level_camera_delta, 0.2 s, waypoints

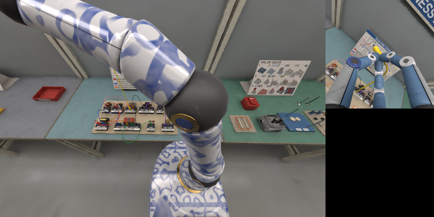R -286 137 475, -23 37 90, 96 -8 28, 0, tips 0 -8 147, 7 4 144, -8 2 144. Base. Head 0 55. Camera 771, 0 82 57, 100 0 0

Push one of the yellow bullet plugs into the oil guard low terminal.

R500500501500500500499t500503499i488496492m511498494 B493460501
